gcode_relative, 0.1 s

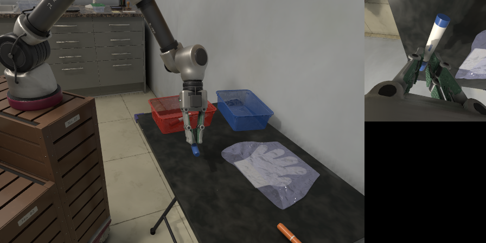R 292 -702 111, -43 -25 -87, 51 -86 0, 16. Camera -344 -890 562, 81 29 -51, 37 -93 6

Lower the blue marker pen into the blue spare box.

G91 G1 X22.6 Y-4.8 Z6.8 A-0.2 B-0.1 C1.6 S0.0
